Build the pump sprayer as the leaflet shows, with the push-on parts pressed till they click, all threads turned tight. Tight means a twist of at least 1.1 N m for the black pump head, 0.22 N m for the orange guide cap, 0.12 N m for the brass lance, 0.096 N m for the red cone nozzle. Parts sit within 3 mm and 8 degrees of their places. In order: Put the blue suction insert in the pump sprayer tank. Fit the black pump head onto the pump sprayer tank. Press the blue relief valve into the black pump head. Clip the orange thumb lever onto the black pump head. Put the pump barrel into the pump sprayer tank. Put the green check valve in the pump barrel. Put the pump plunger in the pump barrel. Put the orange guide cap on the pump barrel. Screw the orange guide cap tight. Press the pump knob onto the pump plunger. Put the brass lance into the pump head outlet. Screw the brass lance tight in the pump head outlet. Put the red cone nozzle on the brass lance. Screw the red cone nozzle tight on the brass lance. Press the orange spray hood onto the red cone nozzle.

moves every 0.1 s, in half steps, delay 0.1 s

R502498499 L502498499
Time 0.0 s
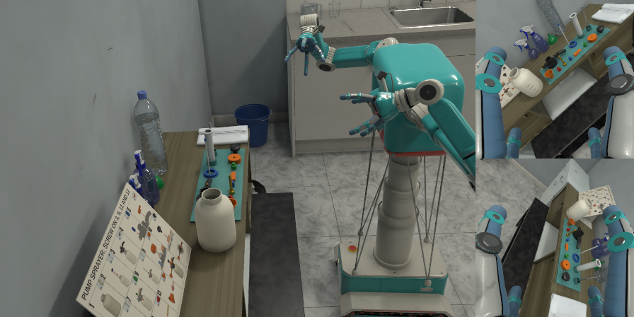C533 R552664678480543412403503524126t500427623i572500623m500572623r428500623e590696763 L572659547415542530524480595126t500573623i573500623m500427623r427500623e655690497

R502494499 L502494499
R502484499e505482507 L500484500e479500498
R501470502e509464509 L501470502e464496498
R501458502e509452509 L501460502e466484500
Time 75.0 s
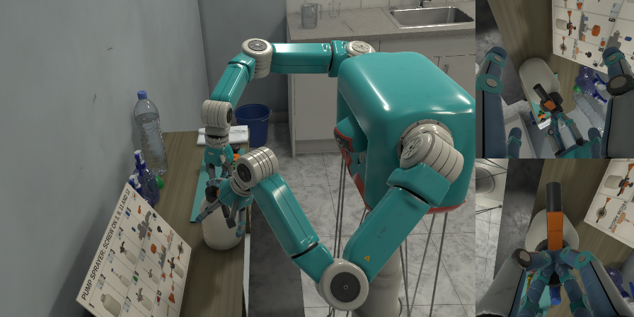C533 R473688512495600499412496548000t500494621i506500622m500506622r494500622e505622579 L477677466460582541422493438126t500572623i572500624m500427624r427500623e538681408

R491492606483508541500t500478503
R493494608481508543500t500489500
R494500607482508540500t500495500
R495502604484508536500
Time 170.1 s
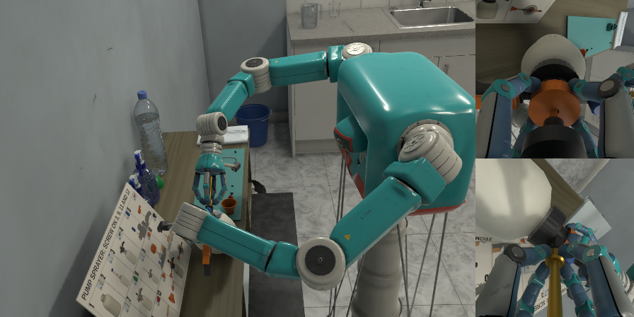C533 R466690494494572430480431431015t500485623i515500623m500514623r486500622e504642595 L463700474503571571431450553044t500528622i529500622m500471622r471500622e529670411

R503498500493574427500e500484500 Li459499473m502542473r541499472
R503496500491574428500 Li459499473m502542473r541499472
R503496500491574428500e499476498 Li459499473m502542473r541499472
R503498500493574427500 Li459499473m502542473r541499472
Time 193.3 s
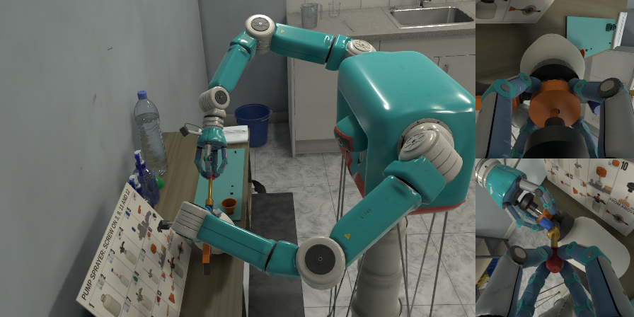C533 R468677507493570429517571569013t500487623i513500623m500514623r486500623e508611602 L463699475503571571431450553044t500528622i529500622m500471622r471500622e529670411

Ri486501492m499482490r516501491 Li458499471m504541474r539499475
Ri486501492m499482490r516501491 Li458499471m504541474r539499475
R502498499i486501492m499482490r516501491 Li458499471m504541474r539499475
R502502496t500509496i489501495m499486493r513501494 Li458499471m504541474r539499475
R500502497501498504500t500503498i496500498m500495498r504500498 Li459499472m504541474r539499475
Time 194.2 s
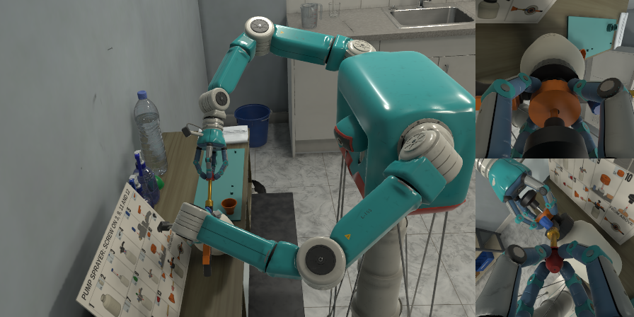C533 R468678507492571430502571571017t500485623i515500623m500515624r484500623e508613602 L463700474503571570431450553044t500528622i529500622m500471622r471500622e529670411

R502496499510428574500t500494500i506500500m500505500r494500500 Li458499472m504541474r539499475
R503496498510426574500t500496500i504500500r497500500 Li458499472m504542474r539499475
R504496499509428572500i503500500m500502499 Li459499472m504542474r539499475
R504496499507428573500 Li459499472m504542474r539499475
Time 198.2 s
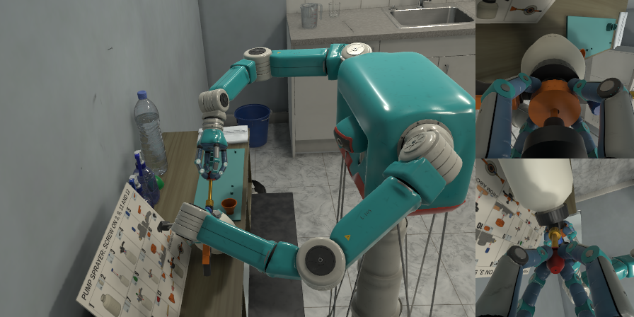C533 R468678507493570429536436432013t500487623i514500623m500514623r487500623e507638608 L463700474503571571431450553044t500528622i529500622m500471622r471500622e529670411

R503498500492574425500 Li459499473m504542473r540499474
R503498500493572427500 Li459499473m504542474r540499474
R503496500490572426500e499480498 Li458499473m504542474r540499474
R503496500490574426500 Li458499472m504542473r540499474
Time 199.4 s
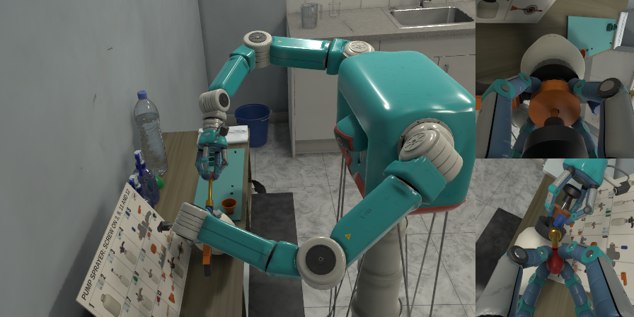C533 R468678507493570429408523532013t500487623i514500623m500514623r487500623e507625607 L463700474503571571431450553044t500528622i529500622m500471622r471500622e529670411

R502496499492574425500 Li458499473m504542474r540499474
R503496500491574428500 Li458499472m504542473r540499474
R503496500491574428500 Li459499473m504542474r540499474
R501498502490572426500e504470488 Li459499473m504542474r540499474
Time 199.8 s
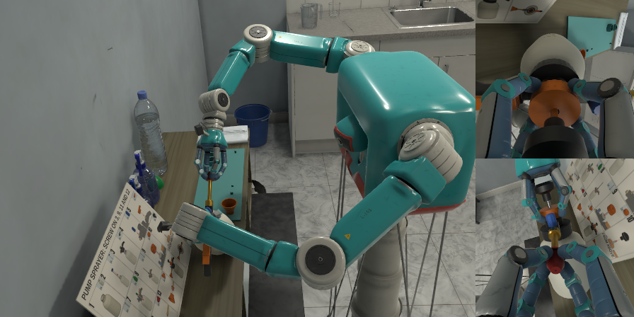C533 R468678506492571430453560565013t500488623i514500623m500514623r487500623e507619605 L463700474503571571431450553044t500528622i529500622m500471622r471500622e529670411

R501498502491568431500 Li459499473m504542474r540499474
R501496502495544457500r517501490 Li458499473m504542474r540499474
Li458499473m504542474r540499474
Li458499473m504542474r540499474
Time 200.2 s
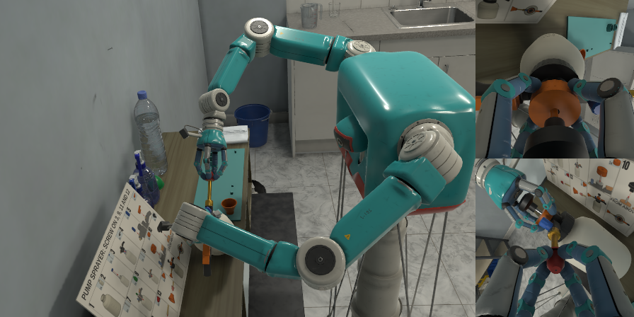C533 R468678506493570429517571569013t500487623i514500623m500514623r487500623e508614602 L463700474503571570431450553044t500528622i529500622m500471622r471500622e529670411

Rt500509495i487501493m500486493r515501492 Li458499473m504542474r540499474
Rt500506497i492500496m500491496r509500495 Li458499473m504542474r540499474
R503496500501498502500t500502499i497500499m500497499r503500499 Li458499473m504542474r540499474
R503496500501492509500t500499500i501500500m500501500r499500500 Li458499473m504542474r540499474
R503498500504468534500t500498500i502500500m500502500r498500500 Li458499473m504542474r540499474
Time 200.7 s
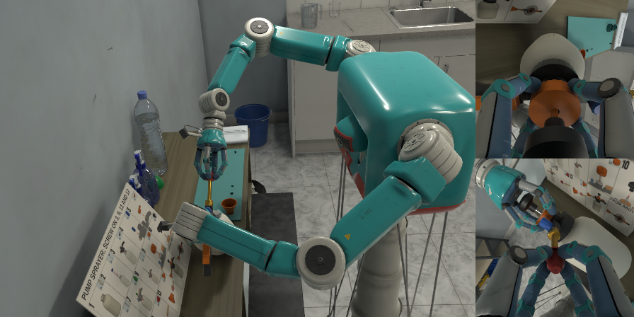C533 R468678506493571430516571569014t500487623i514500623m500515623r486500623e508614602 L463700474503571570431450553044t500528622i529500622m500471622r471500622e529670411

R503498500507442559500t500497500i503500500m500503500r497500500 Li459499473m504542474r540499474
R503498500509430569500t500496500i504500500m500504500r496500500 Li459499473m504542474r540499474
R503496500510428574500t500494500i504500500m500505500r494500500e497528510 Li458499473m504542474r540499474
R504496499508428575500t500496500m500503500r496500500 Li458499472m504542473r540499474
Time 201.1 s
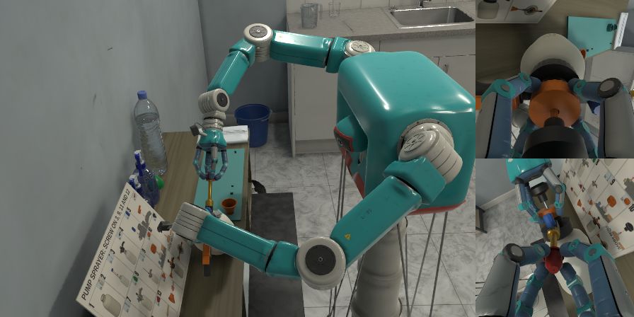C533 R468678507493571430457561566022t500483623i518500623m500518623r483500623e507619604 L463700474503571570431450553044t500528622i529500622m500471622r471500622e529670411

R506496498507428573500i502500500 Li458499473m504542474r540499474
R504498499510428574500e499530508 Li458499473m504542474r540499474
R502498499510428574500 Li458499473m504542474r540499474
R503496498510428574500e498522501 Li458499473m504542474r540499474
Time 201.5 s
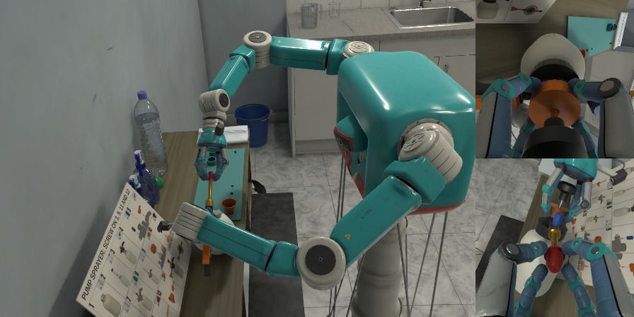C533 R468678507492571430410526536027t500480623i520500623m500520623r479500623e507625607 L463700474503571571431450553044t500528622i529500622m500471622r471500622e529670411

R503496500510426574500 Li458499473m504542474r540499474
R503496500508426575500 Li458499472m504542473r540499473
R503498500508428575500e498520501 Li458499472m504542473r540499473
R504498499510428574500 Li459499473m504542474r540499474
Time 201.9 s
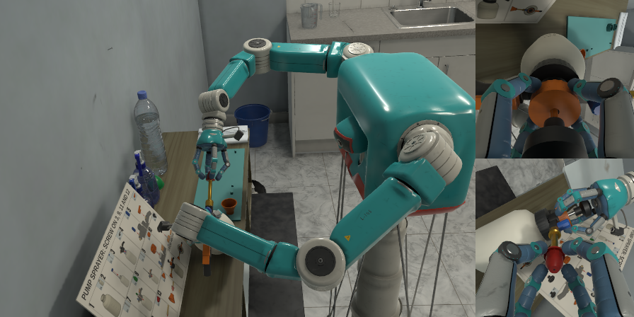C533 R468678507492570429409466476027t500480623i520500623m500520623r479500623e507631608 L463700474503571571431450553044t500528622i529500622m500471622r471500622e529670411

R504496499510428574500 Li459499473m504542473r540499473
R503498500509428572500 Li458499473m504542474r540499474
R503496500508426575500 Li458499472m504542473r540499473
R503496500508426575500e501516502 Li458499472m504542473r540499473
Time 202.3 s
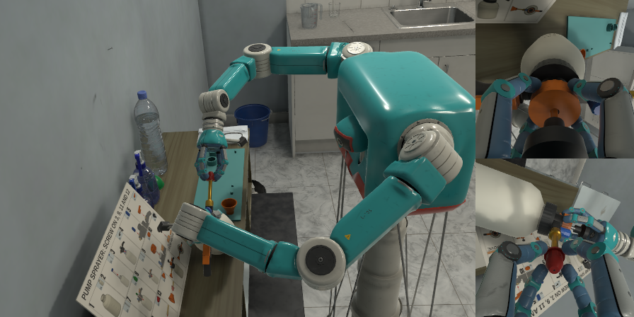C533 R468678507493571430463433436027t500480623i520500623m500520623r479500623e507635608 L463700474503571571431450553044t500528622i529500622m500471622r471500622e529670411

R504496499508428575500 Li459499473m504542473r540499473
R503496498508428575500 Li459499473m504542473r540499473
R504498499510428574500e499514496 Li458499473m504542474r540499474
R503498500510428574500 Li458499472m504542473r540498473
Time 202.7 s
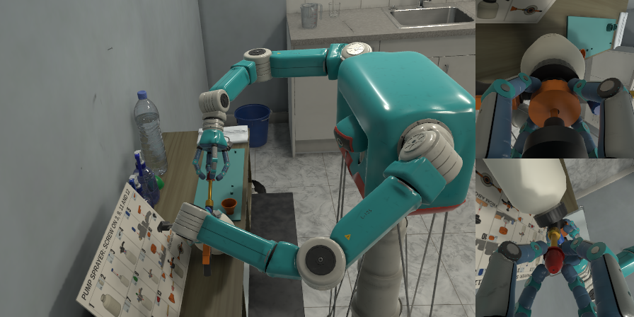C533 R468678506493570429539437433027t500480623i520500623m500520623r479500623e507639608 L463700474503571571431450553044t500528622i529500622m500471622r471500622e529670411

R503496500508428575500 Li458499472m504542473r540498473
R503498500508428575500e500508500 Li459499473m504542473r540498473
R503496500508428575500 Li459498473m504542473r540498473
R503494500508426575500 Li458498473m504542473r540498473
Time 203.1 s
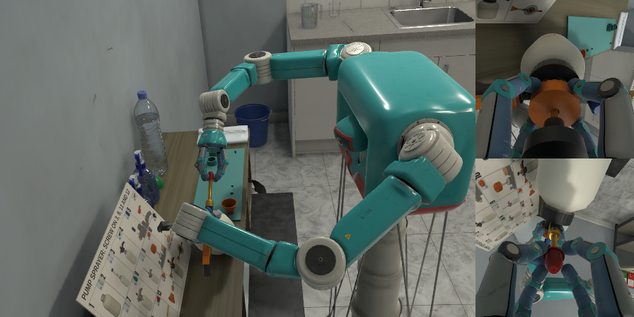C533 R468679506493570429588471462027t500480623i520500623m500520623r479500623e507641608 L463700474503571571431450553044t500528622i529500622m500471622r471500622e529670411

R503496500510428574500 Li458499472m504542473r540498473
R503498500510428574500 Li458498473m504542473r540498473
R504498499508432570500t500505500i496500500m500496500r504500500e501504502 Li459498473m504542473r540498473
R502498499505456545500t500511500i489500500m500489500r511500500 Li459498473m504542473r540498473
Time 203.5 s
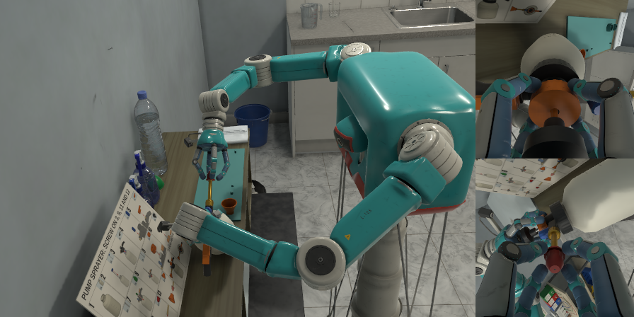C533 R468678507493571430596524515027t500480623i520500623m500520623r479500623e507644608 L463700474503571571431450553044t500528622i529500622m500471622r471500622e529670411

Rt500504498i494500498m500494498r505500498 Li458498473m504542473r540498473
R503496500500498503500t500501500i497500500m500497500r502500500 Li458498473m504542473r540498473
R504496499499504496500t500504498i496500498m500495498r503500499 Lt500471483i459498473m504542473r540498473
R503498500497530471500t500509497i489500495m500489495r510500496 Li458498473m504542473r540498473
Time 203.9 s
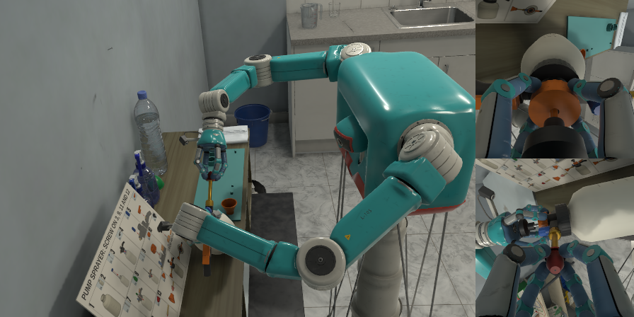C533 R468678506492570429585542533018t500484623i516500623m500516623r484500623e507643608 L463700474503571571431450553044t500528622i529500622m500471622r471500622e529670411

R503498500493558441500t500513495i484500492m500484492r515500493 Li458498473m504542473r540498473
R503498500491570428500i484500492m500484492r515500493 Li459498473m504542473r540498473
R503498500490572426500m500484492 Li458498473m504542473r540498473
R503498500490572426500t500511494r515500492e500486503 Li458498473m504542473r540498473
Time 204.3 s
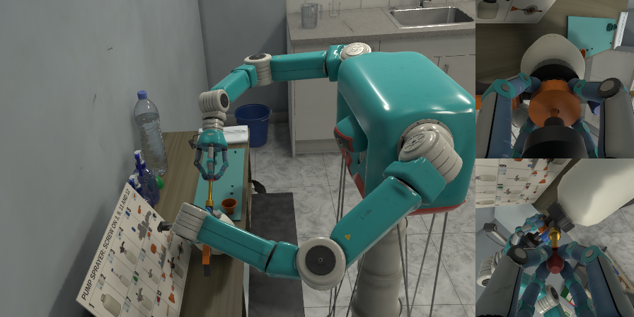C533 R468678507493570429600502492014t500487623i514500623m500514623r486500623e507643608 L463700474503571571431450553044t500528622i529500622m500471622r471500622e529670411

R503496498492572425500 Li458498473m504542473r540498473
R503496498492574425500t500512494i484500492 Li458498473m504542473r540498473
R502498499492574425500m500483491 Li458498473m504542473r540498473
R503498500492572425500t500512493i483500491r516500491 Li458498472m504542473r540498473
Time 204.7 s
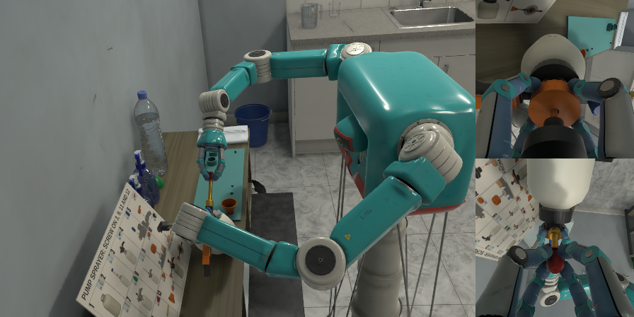C533 R468678506492570429568452445014t500487623i514500623m500514623r486500623e507640608 L463700474503571571431450553044t500528622i529500622m500471622r471500622e529670411

R503498500492572425500 Li458498473m504542473r540498473
R503498500492574425500e498484497 Li458498472m504542473r540498473
R502498499492574425500 Li458498472m504542473r540498473
R502496499490574426500 Li458498473m504542473r540498473
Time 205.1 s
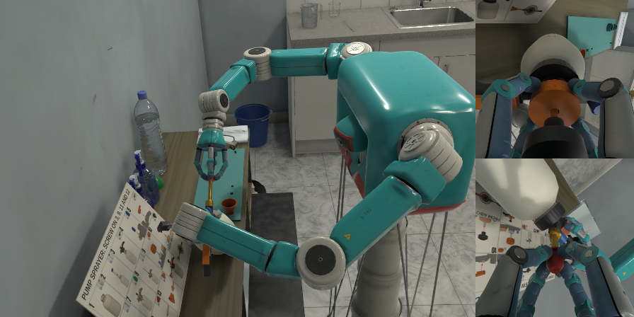C533 R468678507493571430507430429013t500487623i514500623m500514623r486500623e507638608 L463700474503571571431450553044t500528622i529500622m500471622r471500622e529670411

R503498500492572425500e499482498 Li459498473m504542473r540498473
R503498500492572425500 Li458498473m504542473r540498473
R503498500492574425500 Li458498472m504542473r540498473
R503496500490574426500e500476497 Li458498472m504542473r540498473e500502500
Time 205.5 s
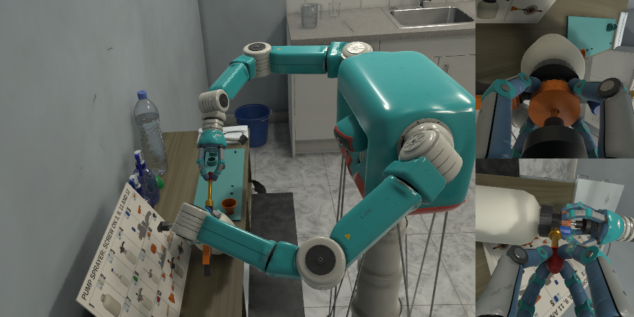C533 R468678506493570429435443450013t500487623i514500623m500514623r486500623e507634608 L463700474503571571431450553044t500528622i529500622m500471622r471500622e529670411

R503496500491572428500 Li458498473m504542473r540498473
R502498499492572425500 Li458498473m504542473r540498473
R502498499492574425500 Li458498473m504542473r540498473
R503498500492574425500 Li458498473m504542473r540498473
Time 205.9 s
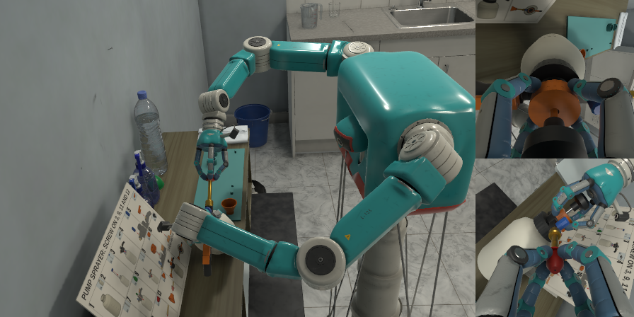C533 R468678506493570429401488499013t500487623i514500623m500514623r486500623e506629607 L463700474503571571431450553044t500528622i529500622m500471622r471500622e529670411

R503496500492572425500e501468492 Li458498473m504542473r540498473
R503498500490572426500 Li458498472m504542473r540498473
R502496499490574426500 Li458498472m504542473r540498473
R503496500492574425500 Li458498473m504542473r540498473
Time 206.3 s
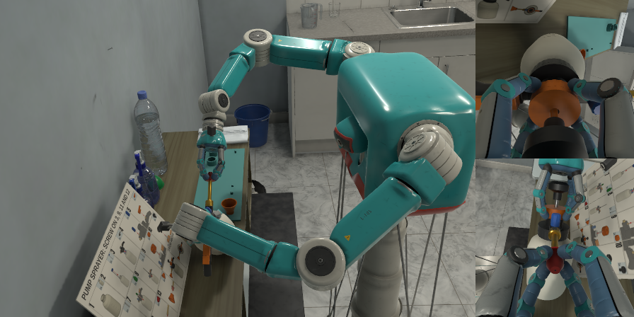C533 R468679506493570429423541549013t500487623i514500623m500514623r486500623e507623606 L463700474503571571431450553044t500528622i529500622m500471622r471500622e529670411

R503498500492572425500i484501492r517501491 Li458498473m504542473r540498473
R503498500490574426500 Li458498473m504542473r540498473
R501498502491568431500i484501492r517501491 Li458498473m504542473r540498473
R501496502495542457500i484501491r517501491 Li458498473m504542473r540498473
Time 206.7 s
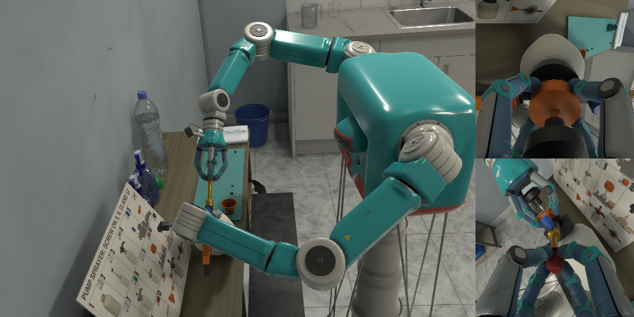C533 R468679506492570429499571571013t500487623i514500623m500514623r486500623e507617604 L463700474503571570431450553044t500528622i529500622m500471622r471500622e529670411

Ri484501491r517501491 Li458498473m504542473r540498473
Ri484501491r517501491 Li458498473m504542473r540498473
R503496500500500500500i484501491r517501491 Li458498473m504542473r540498473
Rt500509495i488501493m500487493r513501493 Li458498473m504542473r540498473
R503498500501500502500t500503499i496500498m500495498r504500498 Li458498472m504542473r540498473
R503498500501492509500t500499500i501500500m500501500r499500500 Li458498472m504542473r540498473
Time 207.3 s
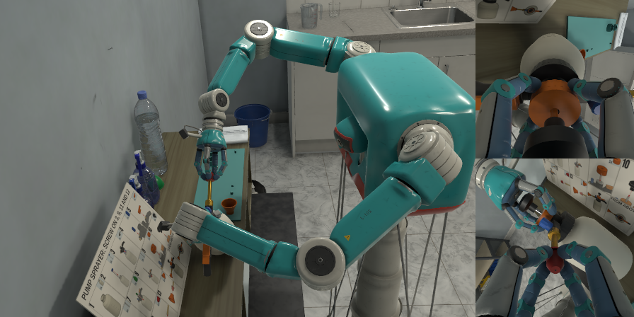C533 R468678506493570429517571569013t500487623i514500623m500514623r486500623e507616603 L463700474503571570431450553044t500528622i529500622m500471622r471500622e529670411

R503496500504468534500t500498500i502500500m500502500r498500500 Li458498473m504542473r540498473
R503496500507442559500t500497500i503500500m500503500r497500500e497520510 Li458498473m504542473r540498473
R504496499509430572500t500496500i504500500m500504500r496500500 Li458498473m504542473r540498473
R503498498510428574500t500494500i505500500m500505500r495500500 Li458498473m504542473r540498473
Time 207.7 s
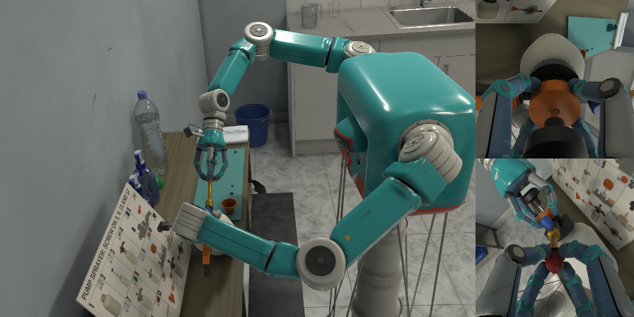C533 R468678506493571429484569571018t500485623i516500623m500516623r484500623e507618604 L463700474503571570431450553044t500528622i529500622m500471622r471500622e529670411

R504498499510428574500t500496500r496500500 Li458498472m504542473r540498473
R503496500508428575500m500502500 Li458498473m504542473r540498473
R503496500509428572500e499524506 Li458498473m504542473r540498473
R503498500509428572500 Li458498473m504542473r540498473
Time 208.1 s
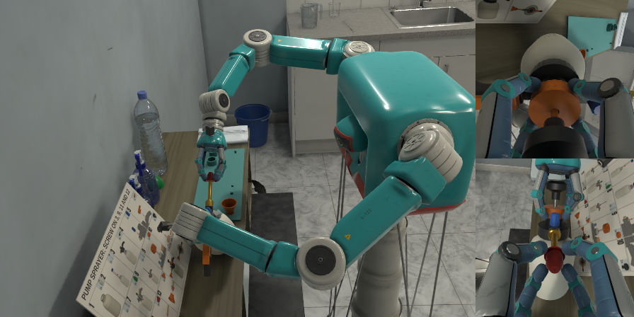C533 R468678506492570429420538547028t500480624i520500623m500521623r480500623e507625606 L463700474503571571431450553044t500528622i529500622m500471622r471500622e529670411

R503496498508426575500 Li458498473m504542473r540498473
R504496499508426575500 Li458498472m504542473r540498473
R503496500510428574500e501520504 Li458498473m504542473r540498473
R503498500510428574500 Li458498473m504542473r540498473
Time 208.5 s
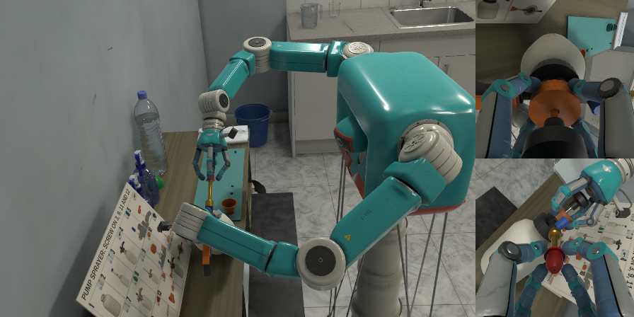C533 R468678506493570429401486496028t500479624i521500623m500521623r479500623e506630607 L463700474503571571431450553044t500528622i529500622m500471622r471500622e529670411

R503496498510428574500 Li458498473m504542473r540498473
R504498499508428575500e500520500 Li458498473m504542473r540498473
R503496500508428575500 Li458498473m504542473r540498473
R503498500508428575500 Li458498473m504542473r540498473
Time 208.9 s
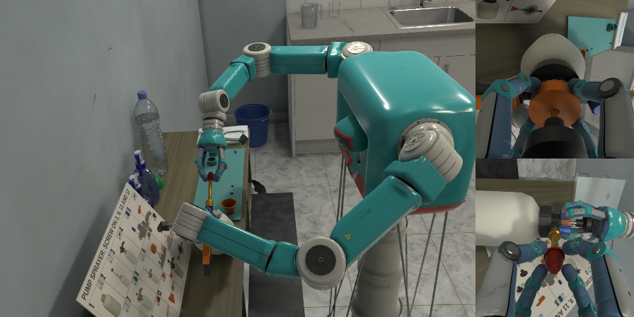C533 R468678506493571430431446453028t500479624i521500623m500521623r479500623e507635608 L463700474503571571431450553044t500528622i529500622m500471622r471500622e529669411

R504500499510428574500 Li458498473m504542473r540498473
R502496499510428574500e500512500 Li458498473m504542473r540498473
R503496500509428572500 Li458498473m504542473r540498473
R503496500508428575500 Li458498473m504542473r540498473
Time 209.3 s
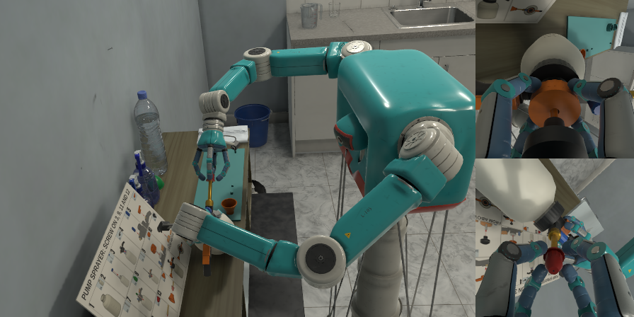C533 R468679506492571430510430429028t500479624i521500623m500521623r479500623e507638608 L463700474503571571431450553044t500528622i529500622m500471622r471500622e529669411

R503494500508426575500e501506502 Li458498473m504542473r540498473
R503496500509432569500t500505500i496500500m500495500r504500500 Li458498473m504542473r540498473
R503496500507458544500t500506500i489500500m500489500r511500500 Li458498473m504542473r540498473
R504496499503484518500t500506500m500494500 Li458498473m504542473r540498473
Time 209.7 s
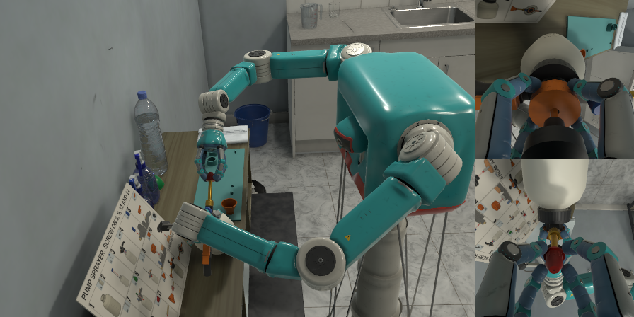C533 R468679506493571430575457450026t500480624i520500623m500520624r480500623e507640608 L463700474503571571431450553044t500528622i529500622m500471622r471500622e529670411

R503498500501496504500t500506500i494500500m500493500r506500500 Li458498473m504542473r540498473
R503498500499504496500t500505498i494500497m500493497r506500497 Li458498473m504542473r540498473
R502498499495530469500t500508495i488500493m500488493r512500493 Li459498473m504542473r540498473
R502498499491558442500t500510494i485500492m500485492r515500492 Li458498473m504542473r540498473
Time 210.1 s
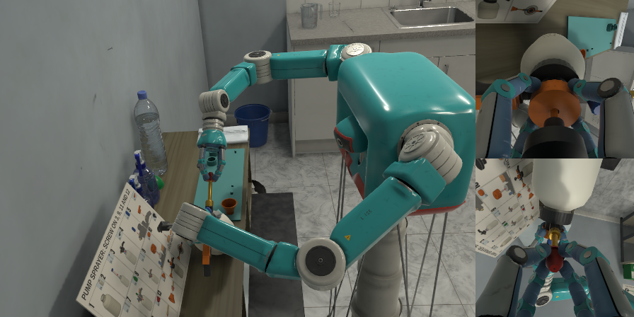C533 R468678506492571430581463454016t500485625i515500625m500514625r485500624e507641608 L463700474503571570431450553044t500528622i529500622m500471622r471500622e529670411

R503498500491570428500t500512494i484500492m500484492r516500492 Li458498473m504542473r540498473
R503498500492572425500t500512495i483500492r516500492 Li458498473m504542473r540498473
R503498500493572427500t500513494i482500491m500483491r518500491e498480497 Li458498473m504542473r540498473
R502498499492574425500t500514493i481500489m500481490r519500490 Li459498473m504542473r540498472
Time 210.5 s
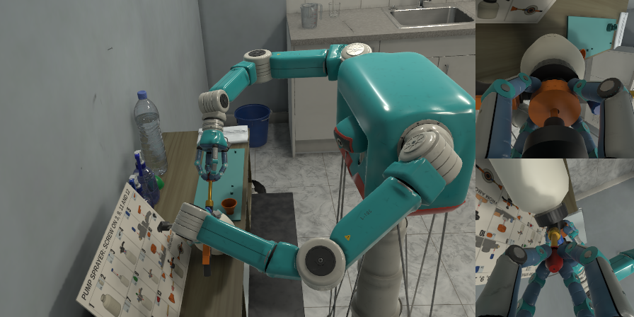C533 R468678506493570429535436432014t500486623i513500624m500513623r486500623e507639608 L463700474503571570431450553044t500528622i529500622m500471622r471500622e529670411

R503498498490574426500t500515492i480500488m500480489r520500489 Li459498473m504542473r540498472
R504498499490574426500i478500487m500479488r521500487 Li459498473m504542473r540498472
R503498500492572425500t500516491i477500486m500478487r523500486e499480498 Li458498473m504542473r540498473
R503498500492572425500t500517490i476500485m500477485r524500485 Li458498473m504542473r540498473
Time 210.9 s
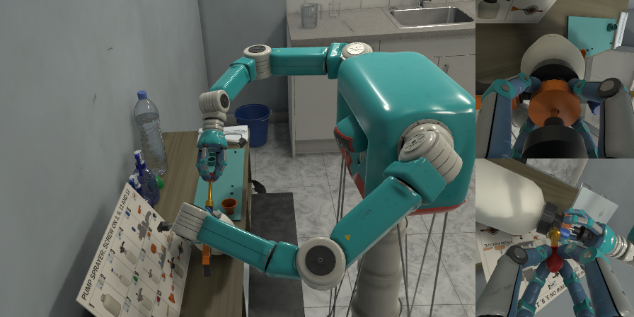C533 R468678506492570429451435441013t500486624i513500624m500513624r486500624e507636608 L463700474503571570431450553044t500528622i529500622m500471622r471500622e529670411

R502498499492572425500t500518490i475500484m500475485r525500484 Li458498473m504542473r540498473
R503498500492574425500t500519489i474500483m500474484r526500483 Li459498473m504542473r540498473
R503498500492574425500i473500482m500473483r527500482 Li459498474m504542473r540498473
R503498500491572428500t500520488i472500481m500472481r528500481e500476497 Li458498473m504542473r540498473
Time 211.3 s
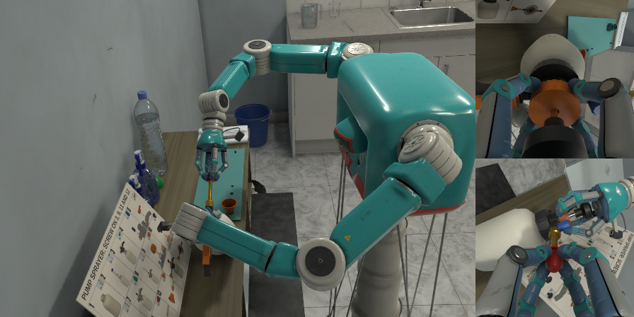C533 R468679506493570429404476486013t500487624i513500624m500513624r486500624e506631608 L463700474503571570431450553044t500528622i529500622m500471622r471500622e529670411

R502498499492572425500i471500480m500471480r529500480 Li458498473m504542473r540498473
R502498499492572425500 Li458498473m504542473r540498473
R503498500492574425500e499470488 Li458498473m504542473r540498473
R503496500490574426500 Li458498473m504542473r540498473
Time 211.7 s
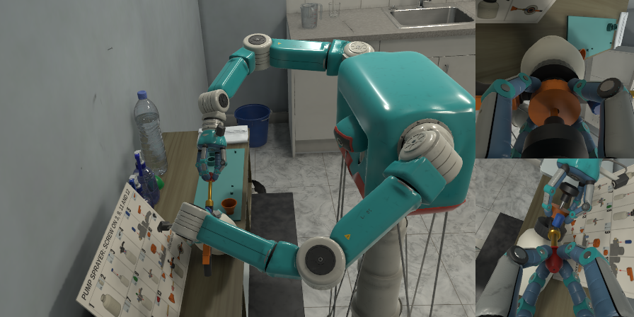C533 R468679506493571430412529538012t500487623i513500624m500513624r486500624e506626607 L463700474503571570431451553044t500528622i529500622m500471622r471500622e529670411

R503496500490574426500 Li457498471m504541474r539498473
R503498500490574424500 Li457498471m504541474r539498473
R502496499490574424500e501470484 Li457498471m504541474r539498473
R500498500491570431500 Li458498472m504541475r539498474
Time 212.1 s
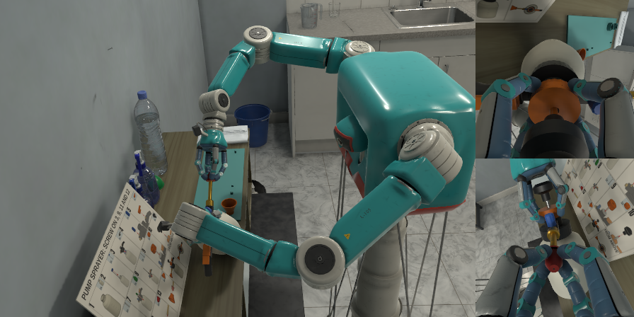C533 R468679506493571430470566569013t500486624i513500624m500512624r486500624e507620605 L463700474504571570431451553044t500528622i529500622m500471622r472500622e528670412

R502498499493544456500t500522487m500473482 Li457498472m504541475r539498474
Li458498472m504541475r539498474
R501496502499506496500 Li457498471m504541475r539498474
Li457498471m504541475r539498474
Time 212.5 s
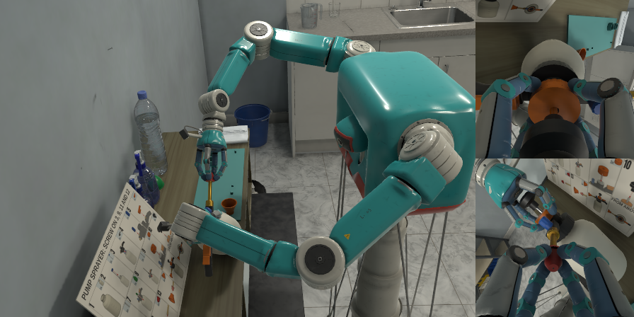C533 R468679506493570429516571569013t500485624i513500624m500511624r486500624e507616603 L463700474504571570431451553044t500528622i529500623m500471622r472500622e528670412

R502496499500502500500 Li457498471m504541475r539498474
Li457498471m504541475r539498474
Li457498471m504541475r539498474
Rt500517490i477499486m500480487r523499486 Li457498471m504541475r539498474
